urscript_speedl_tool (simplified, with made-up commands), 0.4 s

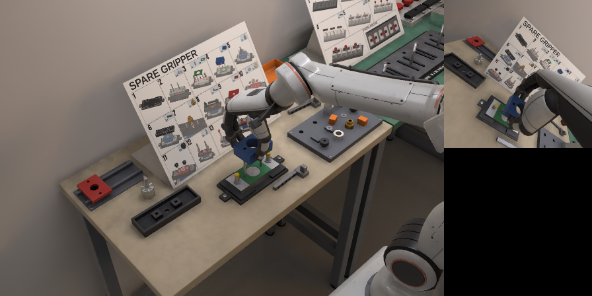R 32 817 910, 2 100 3, -67 -1 74, 52, tips 21 29 176, 34 103 178, 9 103 178, -14 61 79, -31 59 72. Base. Camera 942, -3 67 74, 100 4 0

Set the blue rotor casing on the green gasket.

speedl(in_tool([0.000, 0.000, 0.018, 0.01, 0.00, 0.01]), a=5)
rq_move(185)
set_thumb([0.000, 0.000, 0.000])
set_index([0.000, 0.000, 0.000])
set_middle([0.000, 0.000, 0.000])
set_ring([0.000, 0.000, 0.000])
set_little([0.000, 0.000, 0.000])
set_base([0.000, 0.000, 0.000])
